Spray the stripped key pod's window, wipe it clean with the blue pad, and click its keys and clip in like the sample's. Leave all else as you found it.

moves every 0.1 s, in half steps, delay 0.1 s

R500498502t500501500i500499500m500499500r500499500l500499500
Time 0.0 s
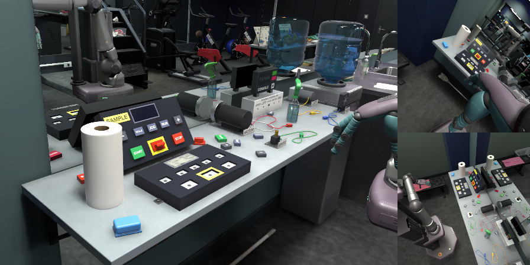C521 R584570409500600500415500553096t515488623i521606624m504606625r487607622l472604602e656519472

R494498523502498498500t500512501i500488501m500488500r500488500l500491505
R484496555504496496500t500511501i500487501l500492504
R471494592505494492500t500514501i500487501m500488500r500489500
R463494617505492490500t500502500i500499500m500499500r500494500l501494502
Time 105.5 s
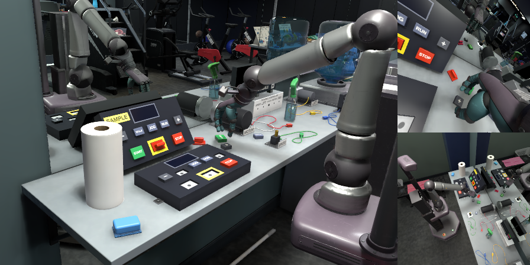C521 R527610539501600499447501585040t515520624i524574625m507575625r490540566l479540559e602516465

R510508521
R505506512
hold
R502500502
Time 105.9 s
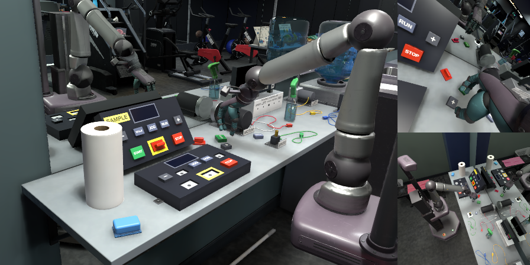C521 R529611543500600500449501586040t515520624i524574625m507575625r490540566l479540559e601516468

hold
hold
R502528500
R502554500
R502570502
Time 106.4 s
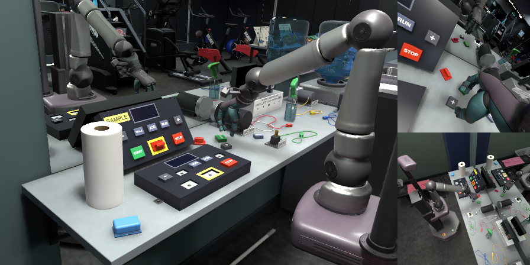C521 R529613544500600500449500586040t515520624i524574625m507575625r490540566l479540559e601516468

R502568500t500505500i500496500m500496500
R502552500e487506535
R502536498i500496500m500496500
Rt500504500i500496500m500496500
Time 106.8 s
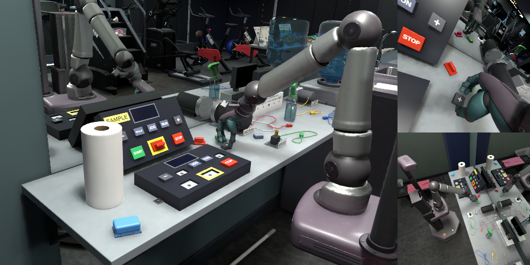C521 R529623544500600500449501586032t515523624i524570625m507571625r490540566l479540559e598517475

R500506500t500504500i500496500m500496500
Rt500504500i500496500m500496500
Rt500501500i500496500m500496500
R502500500t500502499i500499500m499500500
Rt501508498i499498499m500498499r500500499l500500499
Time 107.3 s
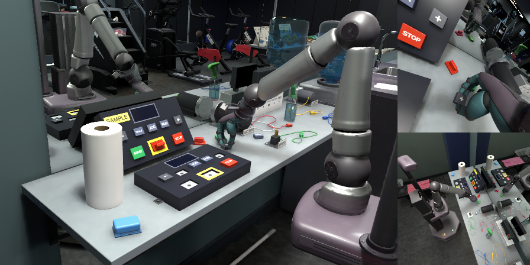C521 R529625544500600500449500586026t515526625i524566625m507567625r490540566l479540559e597517477

Rt501514496i499496498m500496498r500500497l500500497
Rt501515496i499494498m500494498
Rt501513497r500500497
Rr500500497l501501498
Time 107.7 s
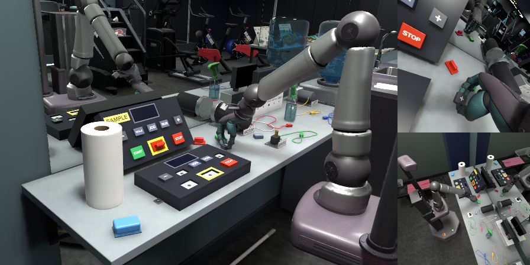C521 R529625544500600500449500586024t515528624i523567625m507567625r490540563l479540557e597517477

Rl501501498
R502494500r500500497l500501498
R500470496
R499444486502496500500r500501497l500500498
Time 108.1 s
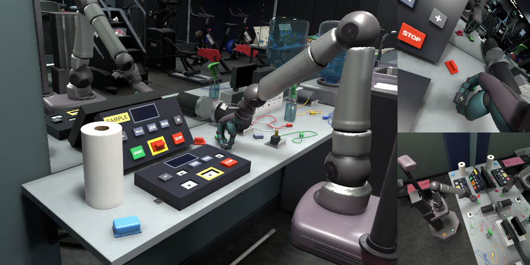C521 R529624544500600500449500586024t515528624i523567625m506567625r490540560l479541554e597517477

R490432455502490500500
R484436421500482500500r500501498l500501498
R475448390500476500500
R470458372500470500500r499501499l500501498
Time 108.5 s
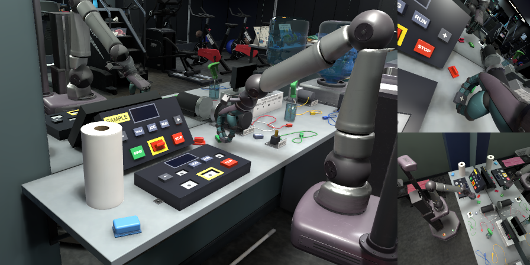C521 R527615537500600501444500583024t515528624i523567625m506567625r490541558l478541552e601516468

R470470366500468500500
R472478374498470500500
R478496397498474500500t500512497r500501499
R484508425498480500500
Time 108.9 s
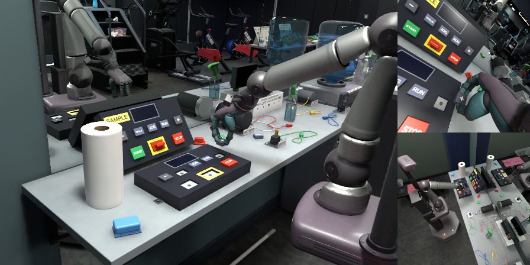C521 R523610516500600501431500573024t515528624i523567625m506567625r490542557l478542551e607516453

R491518457
R494518478
hold
hold
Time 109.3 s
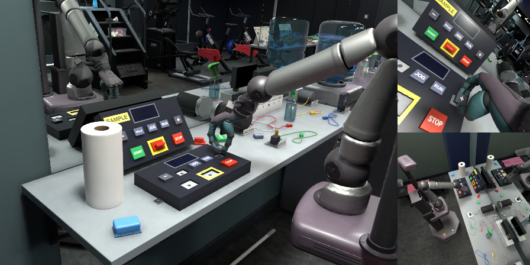C521 R521612508500600500426500568024t515528624i523567625m506567625r490542556l478542551e609517451

hold
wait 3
R502506500
R502512500500502502500
R502518500
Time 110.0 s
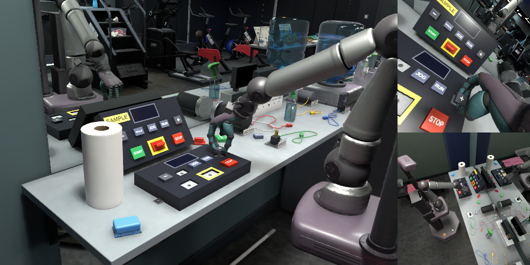C521 R521613508500600500426500568024t515528624i523567625m506567625r490542556l478542551e608517451

R502518500
R502514500
hold
hold
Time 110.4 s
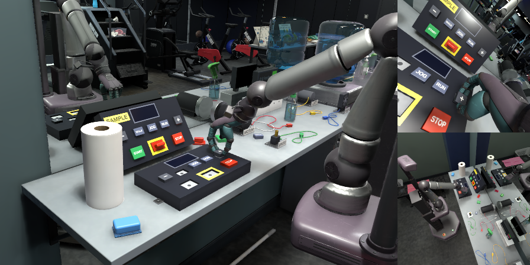C521 R521616508500600500427499568024t515528624i523567625m506567625r490542556l478542551e607516453

hold
hold
R500500502t501506499i500497500m500497499
Rt499500500i500499500m500499500
Rt500498500i500502500m500502500
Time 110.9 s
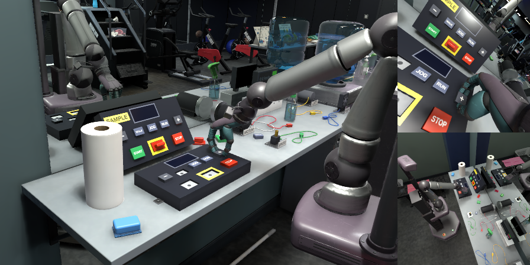C521 R521616508500600500427499568024t515528624i523567625m506567625r490542556l478542551e607516453

R502494502t500496500i500505500m500504500
R502482500m500505500
R504470500500500498500t500496500i500502500m500503500r500500501l500500501
R511468491496500496500i500501500m500502500r500500503l500498504
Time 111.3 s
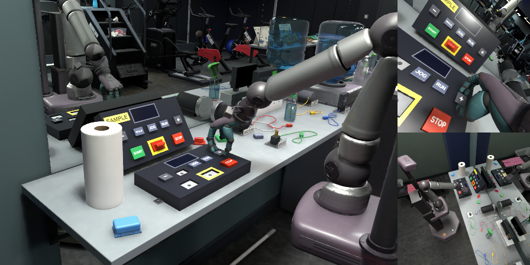C521 R521615508500600500427499568032t514524624i524571625m507571625r490542556l478542551e607516453

R519474483493500492500i500501500r500499503l500499503
R524490478491500493500r500498507l501498505
R524506478493500492500t501499500l500500503
R519522485r500500504l500500503
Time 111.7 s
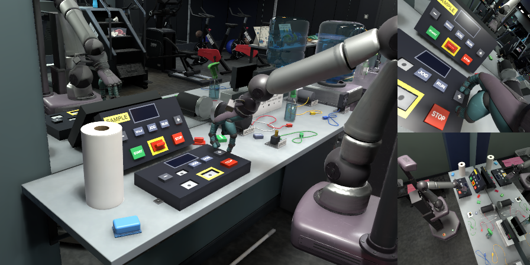C521 R523611506503600498427503568035t514522624i524572625m507573625r490541560l478540554e610517449

R511530491r500500502l500500502
R506524498498500498500r500500502
hold
Ri500501501m500501501l501500501
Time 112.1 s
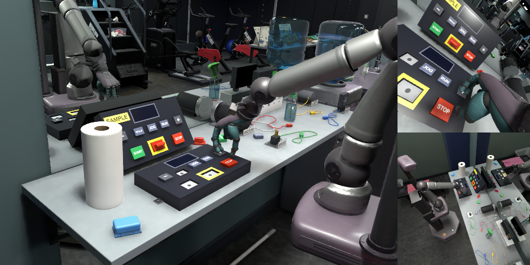C521 R525614504504600496427505568036t515521624i523572625m507572625r490540565l478540558e610517449

Ri500502501
hold
Rm500502501l500499501
Ri501503501
hold
Rm500503501e499496518
Ri501504501
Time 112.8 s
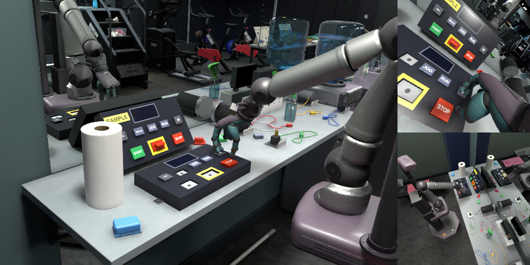C521 R525614504503600496427505568035t515521624i523571625m506572625r490540566l479539559e610517449

Re504496526
R504508502
R509486509498502496500
R518466525498506498500
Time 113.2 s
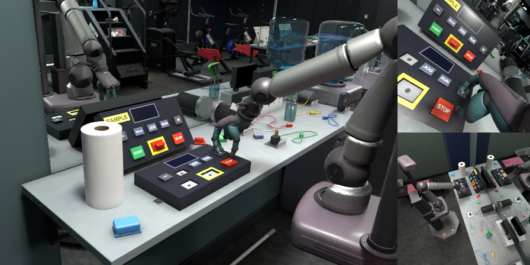C521 R525614504504600496427505568036t515521624i524572625m506572625r490540566l478539559e612517451

R535462560500514500500i500503501m499501501
R551472588502520500500i499499500m500499500
R563488612502524500500i499497499
R565498619502526502500m500498499
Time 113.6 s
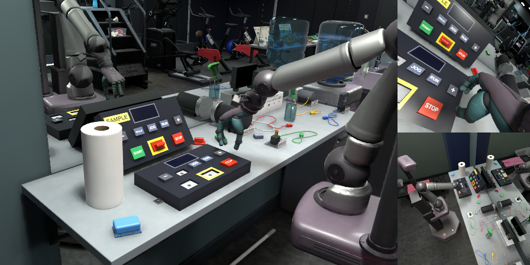C521 R529609511504600496431506573039t515521624i524575626m506574626r490540566l478539559e613517449

R567500621504526502500
R569502621504526502500
R569500621504528502500
R569502621504528502500
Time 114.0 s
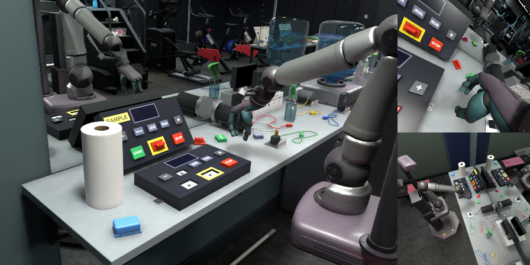C521 R540609530503600497442504582036t515521624i523572625m506572625r490540566l478539559e609516452

R569502621504528502500
R567502621504526502500
R567500619504526502500
R565500615504526502500
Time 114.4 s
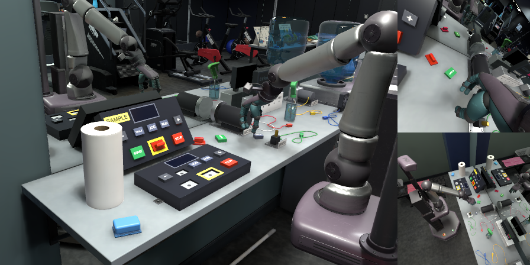C521 R550609550501600498456502590036t515521624i523572625m506572625r490540566l478539559e604516460

R558502602504524500500
R549502585504520500500
R537504559502514500500
R525504538
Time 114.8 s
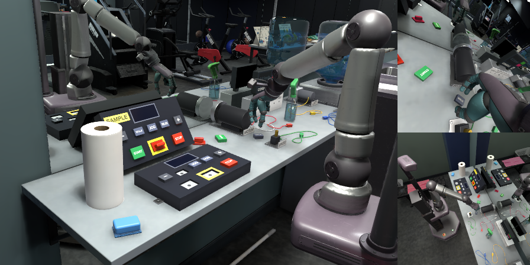C521 R560609567500600499468501595036t515521624i523572625m506572625r490540566l478539559e600516470

R516506523502506500500
R509508513
R505506508
hold
